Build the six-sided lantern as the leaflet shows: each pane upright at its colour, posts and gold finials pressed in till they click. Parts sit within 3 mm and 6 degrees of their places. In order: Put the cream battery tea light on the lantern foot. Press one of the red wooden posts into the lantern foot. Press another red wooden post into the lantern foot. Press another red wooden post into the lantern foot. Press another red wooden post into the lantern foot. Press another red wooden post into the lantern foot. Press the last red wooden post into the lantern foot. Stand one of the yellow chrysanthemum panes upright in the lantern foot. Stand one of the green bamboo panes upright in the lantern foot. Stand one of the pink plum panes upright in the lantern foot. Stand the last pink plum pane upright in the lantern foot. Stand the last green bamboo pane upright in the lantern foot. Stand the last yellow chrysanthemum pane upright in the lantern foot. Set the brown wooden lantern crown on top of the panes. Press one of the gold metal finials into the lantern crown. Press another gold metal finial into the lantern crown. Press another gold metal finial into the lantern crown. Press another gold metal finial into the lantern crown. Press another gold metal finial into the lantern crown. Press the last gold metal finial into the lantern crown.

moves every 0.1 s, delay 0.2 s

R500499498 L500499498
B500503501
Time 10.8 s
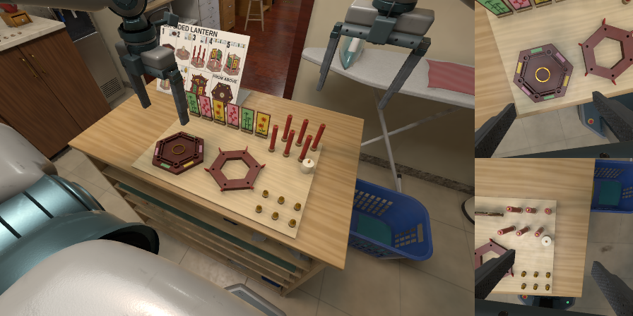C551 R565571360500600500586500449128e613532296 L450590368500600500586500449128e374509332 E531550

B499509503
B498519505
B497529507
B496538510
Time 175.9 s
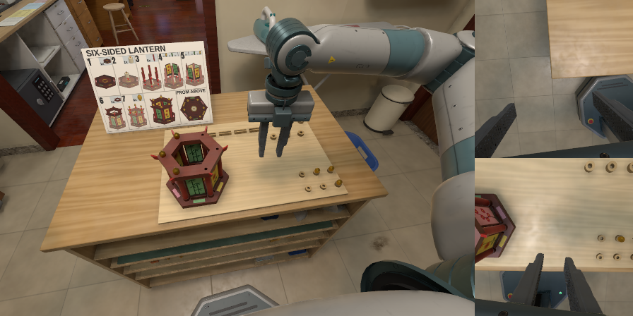C551 R526606346499600500600501503034e614549346 L371590294500600500597500525128e342510215 E486550

R560530514
R558530514
R555530513
R551530512
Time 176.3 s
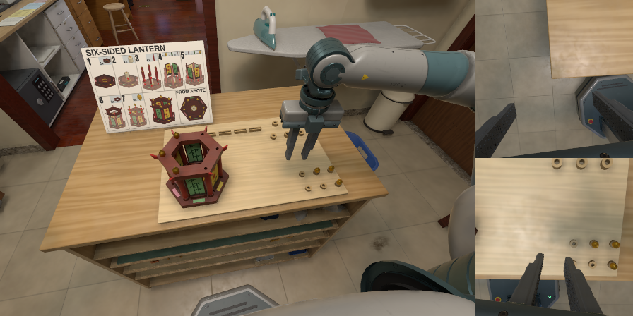C551 R546616351500600500600501503034e631554332 L371589294500600500597500525128e342510215 E486550

R541527509
R530522507
R517513503
R508506502
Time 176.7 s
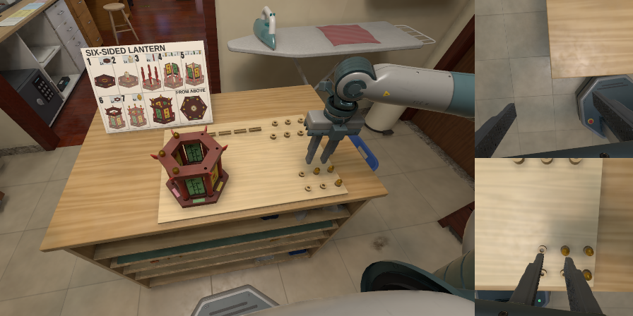C551 R562626356500600500600500503034e641557321 L370589294500600500597500525128e342509215 E486550

hold
hold
hold
hold
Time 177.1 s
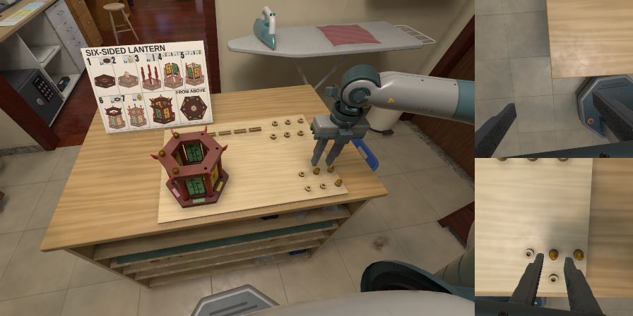C551 R565629357500600500600500503034e642557320 L370589294500600500597500525128e342509215 E486550

hold
R499499499
hold
R499499499
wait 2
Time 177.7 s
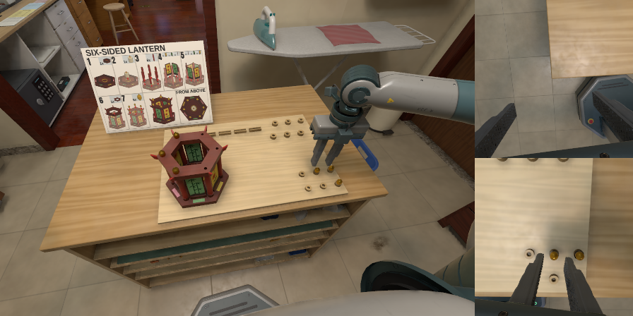C551 R565629357500600500600500503034e642557320 L370589294500600500597500525128e342509215 E486550

R500510499
R500520498
R500527498
R500525499
R501516499
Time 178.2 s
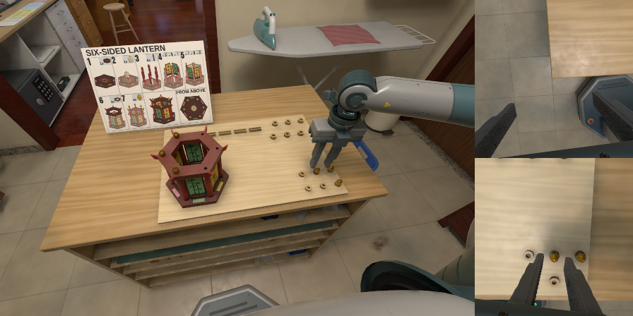C551 R565634356500600500600500503034e641559320 L370589294500600500597500525128e342509215 E486550

hold
hold
R500499499500500500466
hold
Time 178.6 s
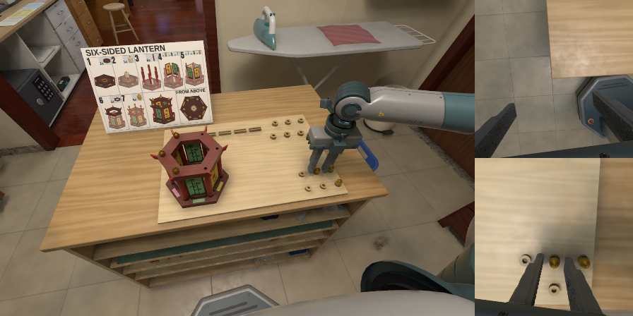C551 R565638356500600500600500503034e641561320 L370589294500600500597500525128e342509215 E486550

hold
hold
R500497500
R499485500e501491501
R496471500
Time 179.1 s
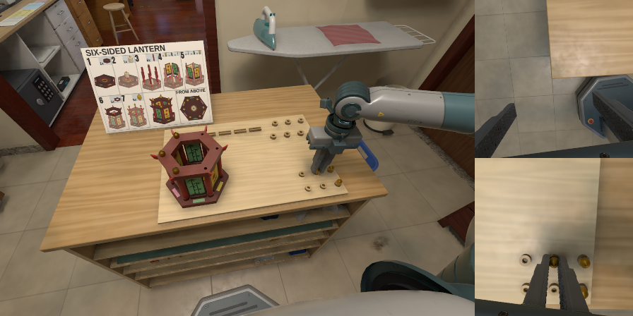C551 R565638356500600500600500503015e641561320 L370589294500600500597500525128e342509215 E486550

R488456500
R477449500
R465449502
R457453503
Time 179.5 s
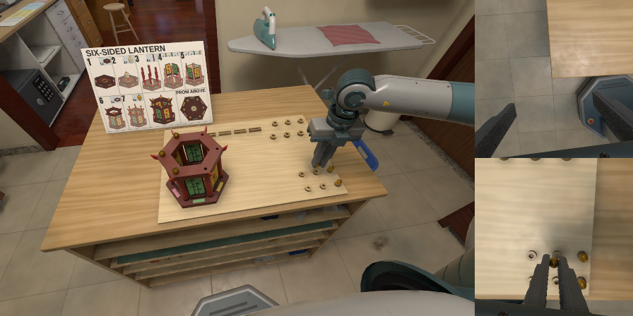C551 R562626357500600500600500503015e640556323 L370589294500600500597500525128e342509215 E486550

R450460503500500500500
R446464503
R443469503e450485542
R441472503e447484540 Le500497502
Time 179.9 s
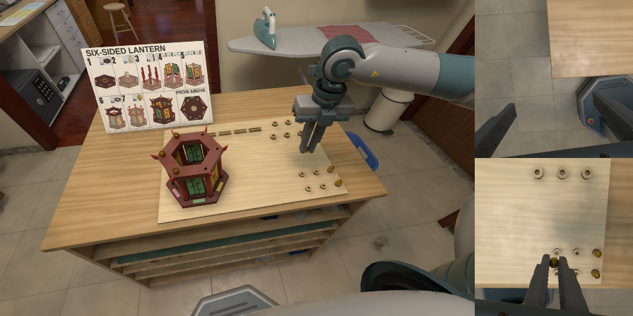C551 R546612358500600500600500503015e627552336 L370590294500600500597500525128e342509215 E486550

R440475504e444484537
R439478504
R438480504
R437482504
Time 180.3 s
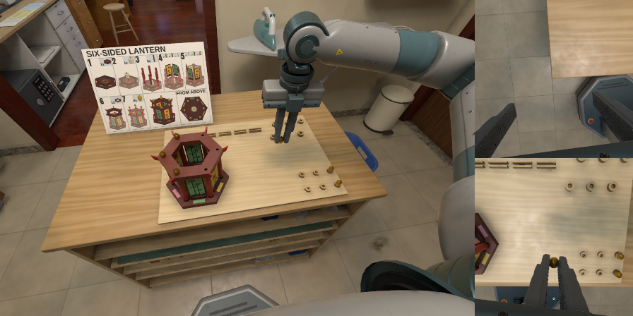C551 R525604359500600500600500503015e609547349 L371590294500600500597500525128e342509215 E486550

R437486504
R437488505
R437490504e438490516
R437493504
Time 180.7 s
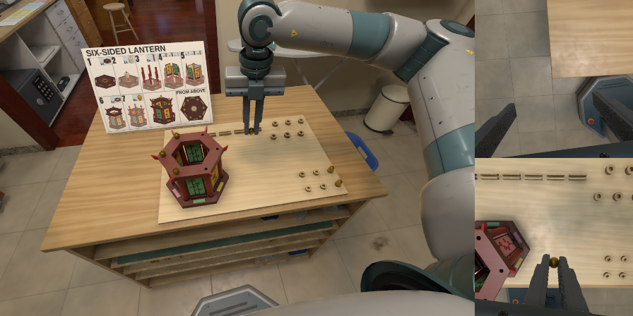C551 R507599361501600500600499503015e593544356 L371590294500600500597500525128e342509215 E486550

R440497504
R444501504
R457507503
R470511502
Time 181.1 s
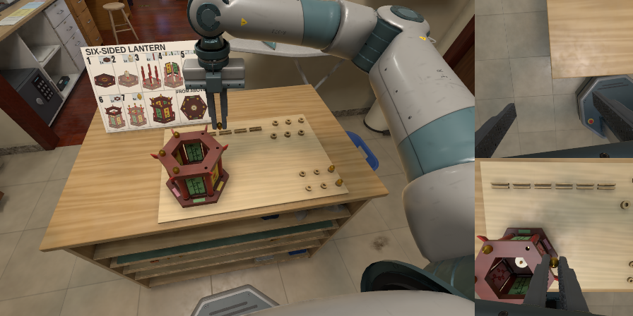C551 R485596363501600500600499503015e571541360 L371589294500600500597500525128e343509215 E486550

R485509501
R494505500
hold
hold
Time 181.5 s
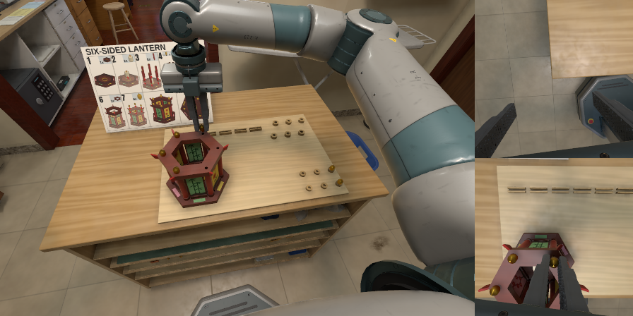C551 R475599363500600500600500503015e559542361 L371589294500600500597500525128e343509215 E486550

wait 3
R502499499
R503499499
hold
hold
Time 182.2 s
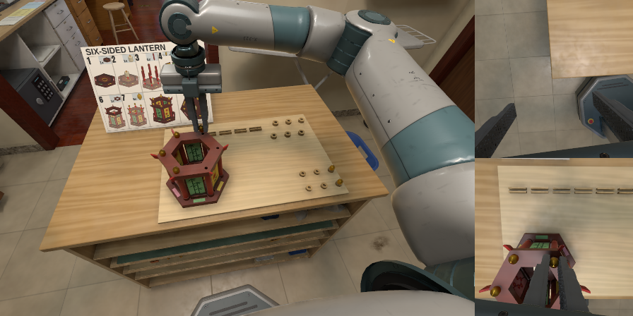C551 R475599363500600500600500503015e559542361 L371589294500600500597500525128e343509215 E486550

hold
R501501500
R502503500
R502507499
R502509499
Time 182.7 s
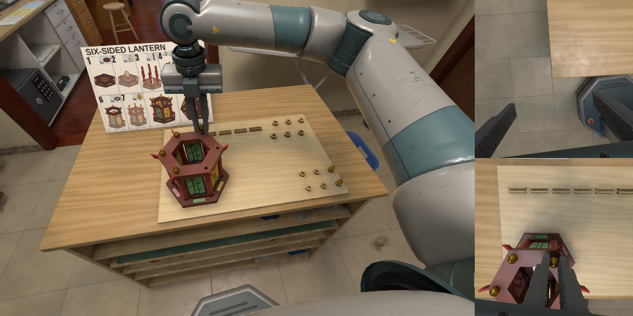C551 R475599363500600500600500503015e559542362 L371589294500600500597500525128e343509215 E486550

R501510499
R501509499
R501506499
hold
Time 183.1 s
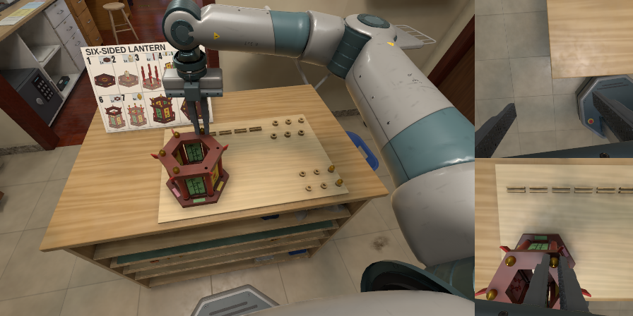C551 R475602363500600500600500503015e560544362 L371589294500600500597500525128e343509215 E486550

R502500499
R502497499
R502496499
hold
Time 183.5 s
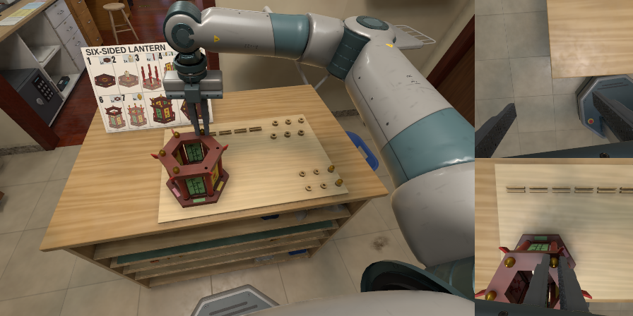C551 R475603364500600500600500503015e560545362 L371589294500600500597500525128e343509215 E486550

hold
hold
hold
hold
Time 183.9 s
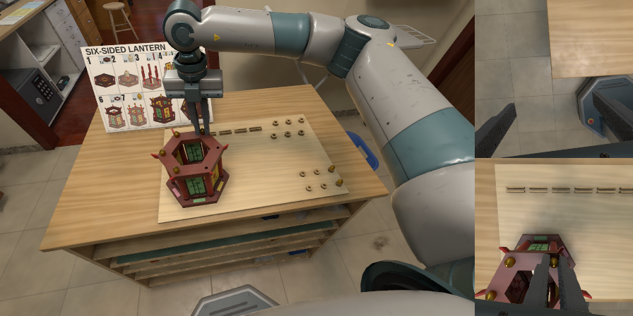C551 R475602363500600501600500503015e560544362 L371589294500600500597500525128e343509214 E486550

R501499499
R501501499500500500519
hold
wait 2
R501497499
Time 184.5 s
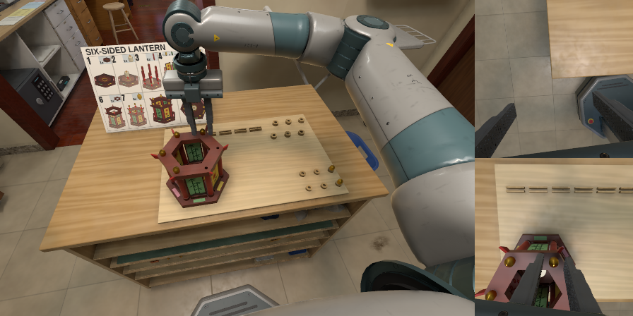C551 R475603363500600501600500503034e560544362 L371589294500600500597500525128e343509215 E486550

R503485499
R507471498
R519464496500499500500
R533467493
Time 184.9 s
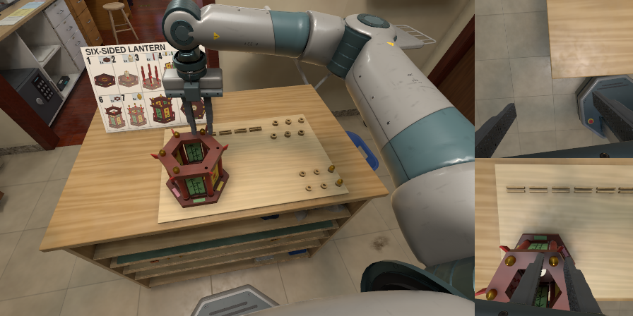C551 R475601363500600500600500503034e560544361 L371589294500600500597500525128e343509214 E486550

R548478491500498500500
R559489489499498500500
R565501488499497500500e561503490
R567508488
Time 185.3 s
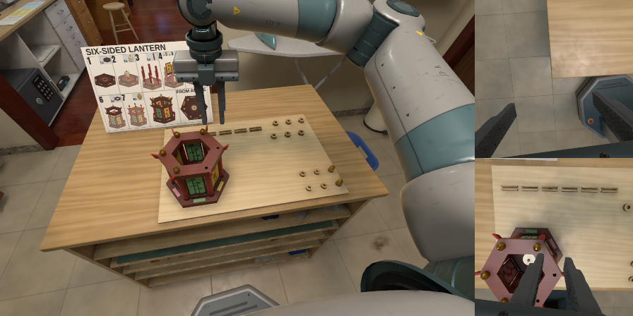C551 R486591361500600501600500505034e568538361 L371589294500600500597500525128e343509215 E486550

R566514487500498500500
R565518487499498499500
R565520487499498499500
R564521488499498499500
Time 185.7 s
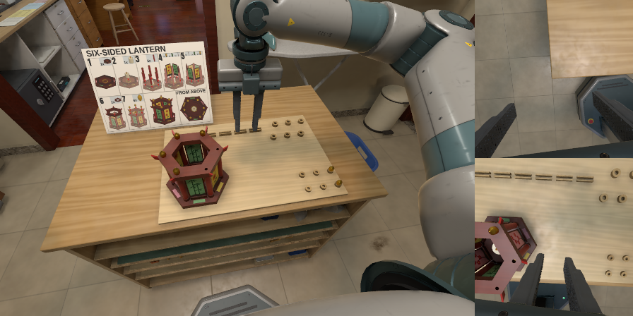C551 R511596357499600501600501508034e595543355 L371590294500600500597500525128e342510215 E486550

R564523488500498499500
R563524488500497500500e558515464
R563526488e558514460
R562527488500498500500e556512455
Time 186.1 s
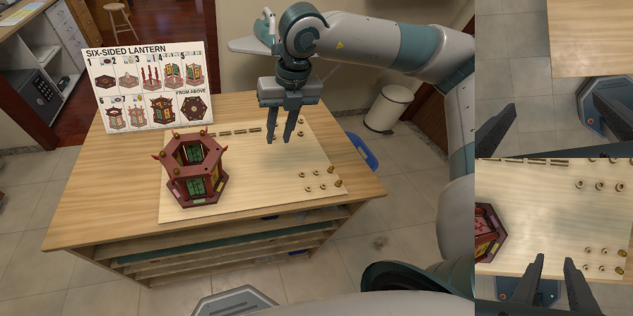C551 R532603353500600501599500511034e616548344 L371590294500600500597500525128e342510215 E486550

R561528488500498499500
R560528488500498499500
R560530488499498499500
R559531489500498500500
